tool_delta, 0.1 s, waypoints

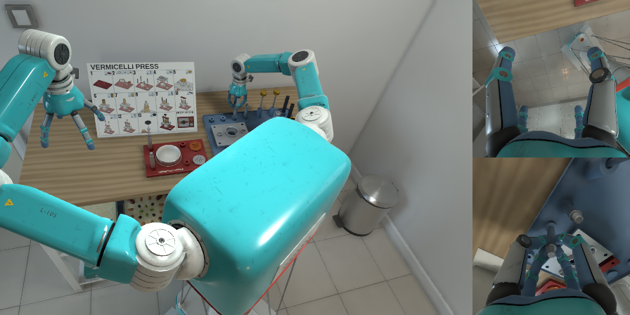R 102 886 1145, 1 100 0, 10 0 -100, 11, tips 0 -13 123, 12 0 123, 0 12 123, -11 0 123. L -338 564 572, 0 100 0, 67 0 74, 126, tips 0 73 123, 73 0 123, 0 -73 123, -73 0 123. Base. Camera 973, 9 73 68, 99 -12 0

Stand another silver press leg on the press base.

R441549462501500499489t500510494i484500490m500484490r517500490 L500500500500500500500 B501500500
